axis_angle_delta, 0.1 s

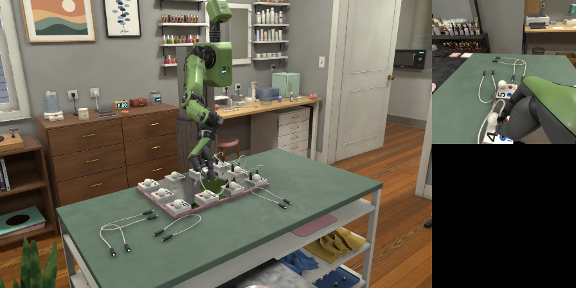R 582 -658 944, 56 -8 -82, -32 -94 -12, 0, tips 14 36 125, 16 58 126, 7 45 65, -10 42 58. Base. Camera 1384 -1509 1415, -64 71 -29, 75 66 -2

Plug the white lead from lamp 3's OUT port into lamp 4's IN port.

position: 0.0 0.1 -2.1; rotation: -0.45 -0.01 0.90 6.7; gripper: 0.0; thumb: 0.1 0.7 -0.2; index: 0.1 -0.8 -0.2; middle: 0.0 0.0 0.0; ring: 0.0 0.0 0.0
base: 0.0 0.0 0.0
